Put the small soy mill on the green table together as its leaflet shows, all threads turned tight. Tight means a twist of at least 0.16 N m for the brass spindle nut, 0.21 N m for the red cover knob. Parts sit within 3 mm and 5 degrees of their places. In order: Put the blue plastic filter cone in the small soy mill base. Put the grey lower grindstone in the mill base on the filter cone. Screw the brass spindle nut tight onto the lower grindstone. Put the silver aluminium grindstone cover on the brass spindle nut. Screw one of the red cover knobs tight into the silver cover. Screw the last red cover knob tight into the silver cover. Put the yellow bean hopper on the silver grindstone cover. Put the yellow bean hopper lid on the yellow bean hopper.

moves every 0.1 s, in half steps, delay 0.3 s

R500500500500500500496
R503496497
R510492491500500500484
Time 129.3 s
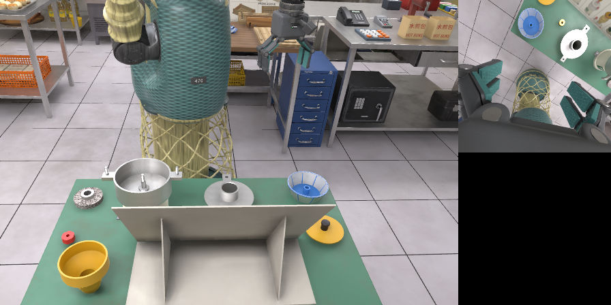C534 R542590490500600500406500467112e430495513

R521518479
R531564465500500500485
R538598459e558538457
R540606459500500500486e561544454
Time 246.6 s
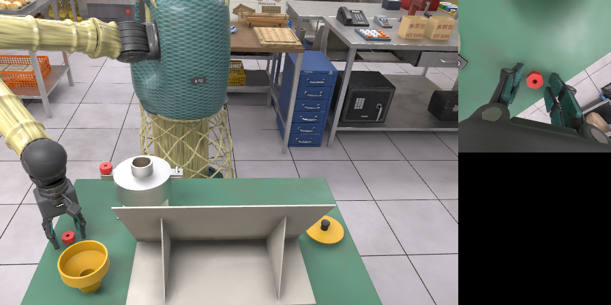C534 R406673408500600500419500442050e327574488

R502498499500500500473
hold
hold
hold
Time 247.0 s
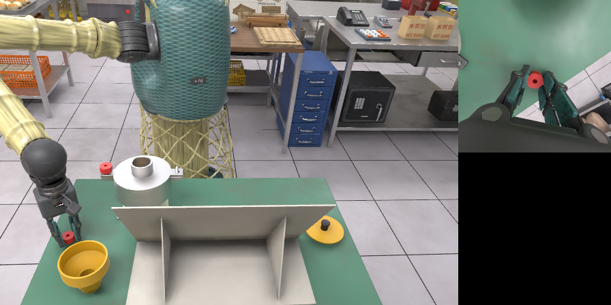C534 R406673408500600500419500442027e327574488

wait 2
R501468502500488500500
R501432502500474500500
R503402501500458500500e488480521
R504386501500444500500e491482518
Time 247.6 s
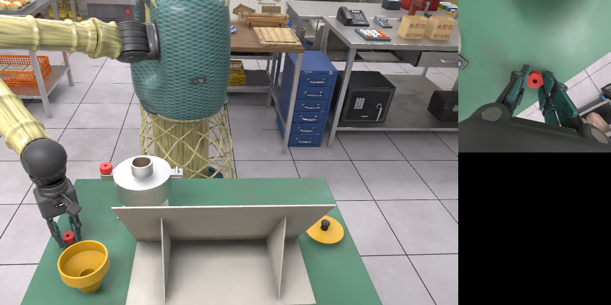C534 R406670408500600500421500439027e327573489

R514384504501432502500e496476514
R526388511501426502500e506470506
R544402520503424501500e515468500
R558414526502422499500e523468493
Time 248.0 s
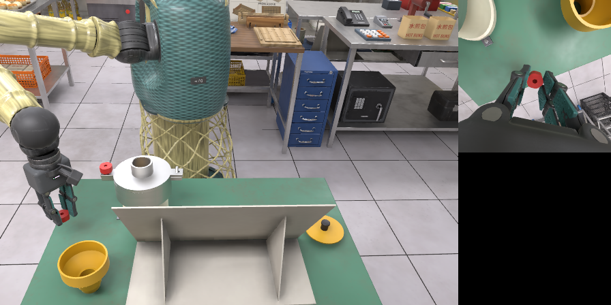C534 R407647408500600500451500413027e324568493

R570430529502422499500e529468487
R576438531502424499500e533470484
R582448535500424500500e536472481
R585456537500424500500e537476478
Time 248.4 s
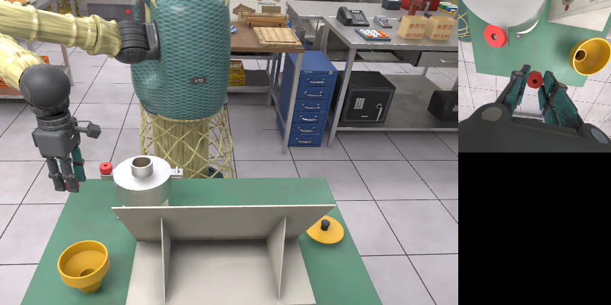C534 R418629413500600500507500400027e328562492

R587466538502422499500
R589476537502424499500
R591484539501424497500
R593490543501424497500e551490468
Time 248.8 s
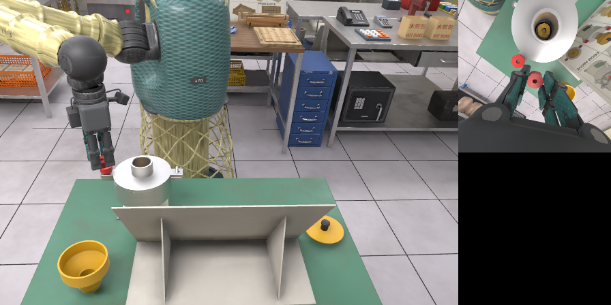C534 R436619421499600500561500421027e337555487

R593502543502424499500e552496465
R592512541500424500500e556496464
R589518537499426498500
R577522533501434497500
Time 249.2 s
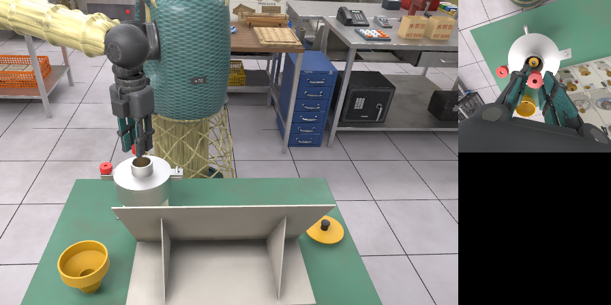C534 R456617430499600500594501466027e348552481

R549532523501450497500
R524536509501468497500
R505524503501486497500
R500508500500496500500
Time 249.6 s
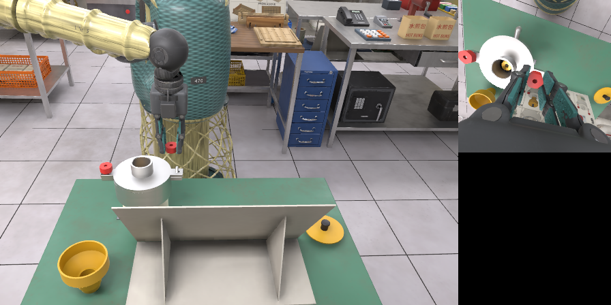C534 R472622437499600500599501514027e359552474

hold
hold
hold
hold
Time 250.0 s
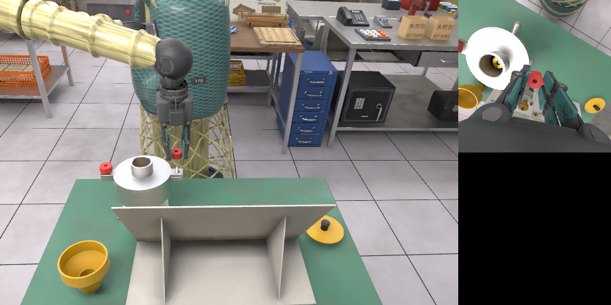C534 R473625437500600500598500521027e360553473

hold
hold
hold
hold
hold
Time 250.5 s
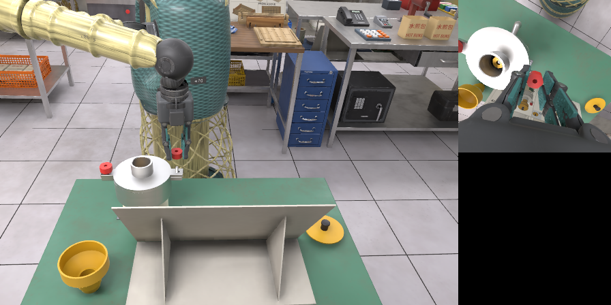C534 R473625437500600500598500521027e360553473

R503506489e502510493
R504512478
R504520480
R503522489500496500500
R501516496497478499500
R500510500499458498500
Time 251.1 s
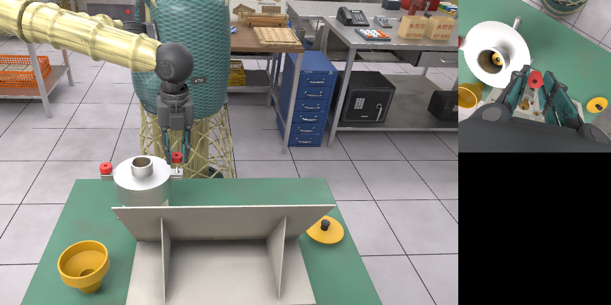C534 R473628433500600501598500521027e361555471

R501508502500448500500e496520493
R500508500500448500500e498520492
R500508500500448500500e498516494
R501504502500452500500e499514496
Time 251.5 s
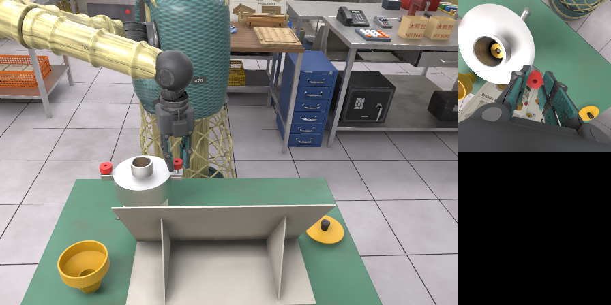C534 R473631433500600500589500546027e360558470

R501502502500470500500
hold
hold
R500506500
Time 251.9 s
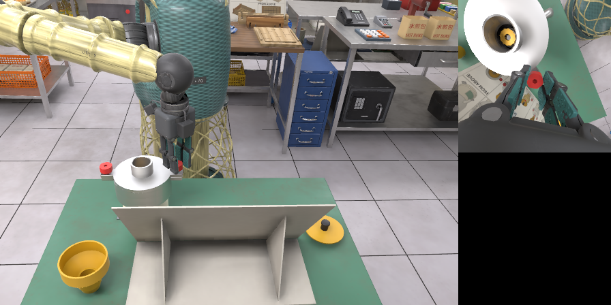C534 R473632433500600500569500572027e360561469

R501512502500506500500
R501514502500544500500
R501514502500584500500e505488503
R501512502501602502500e507486502
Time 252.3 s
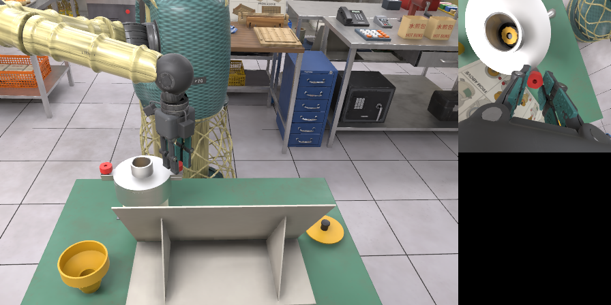C534 R473632433500600500570500571027e360561469

R501512502503606501500e509482503
R503512501500606500500e509474508
R503512501500606500500e509476508
R503512501500606500500e511476507
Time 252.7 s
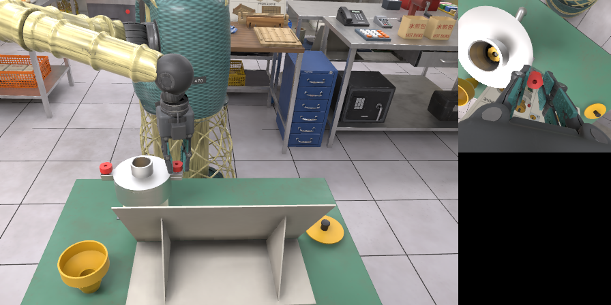C534 R473632433500600500599500510027e361557471

R503512501500606500500e511476507
R503512501500608500500e513472509
R503512501501608502500e515472508
R503512501501606502500e518470509
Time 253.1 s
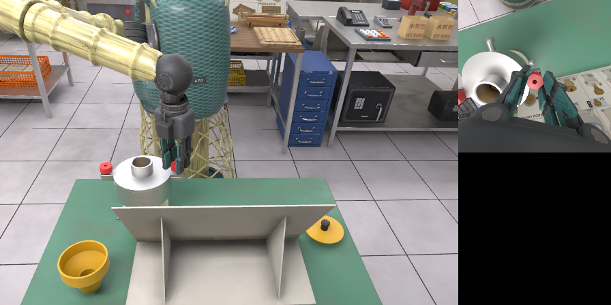C534 R473632433500600500578500437027e363551473

R502512499500606500500e518468511
R502510499500606500500e518468511
R502510499501608502500e523466512
R502510499501610502500e525462513
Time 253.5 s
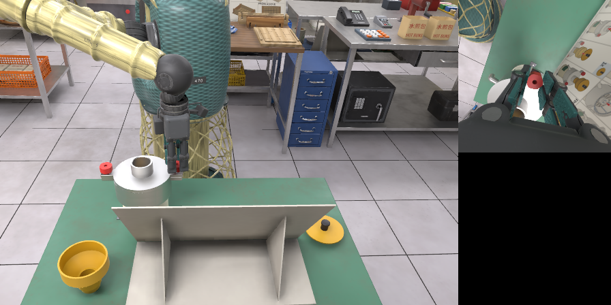C534 R473632433500600500509500400026e366543475

R502510499498612501500e528460515
R502510499498612501500e531458518
R502510499500612500500e535456519
R502510499501610502500e538454520
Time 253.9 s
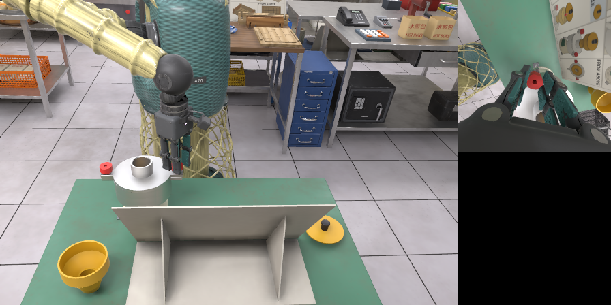C534 R473633433500600500435500424026e370535479

R502510499501612502500e543452522
R502510499501616502500e548450525
R502510499499618503500e553448528
R502510499499618503500e560446532
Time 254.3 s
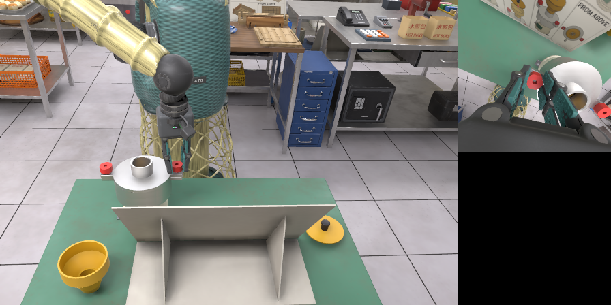C534 R473633433500600500400500497026e377525484

R502510499498618501500e565446534
R502510499498618501500e572446536
R502510499501592502500e561460529
R502510499501546502500e536480514
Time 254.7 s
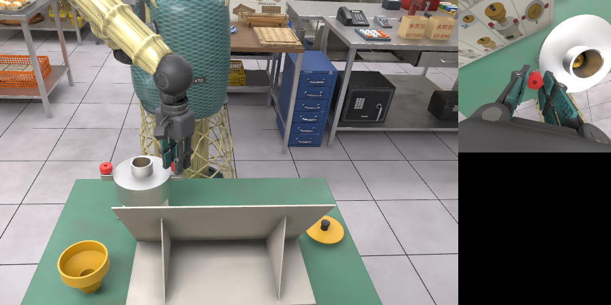C534 R473633433500600500433500574026e388514491

Re513494502
hold
hold
R500504500500500500510
